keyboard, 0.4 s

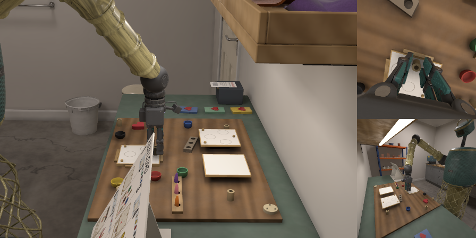R -64 610 1251, 1 100 0, 2 0 -100, 28. Base. Camera 660, 1 38 93, 100 -2 0

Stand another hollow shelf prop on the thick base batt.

> d17 r34 w15
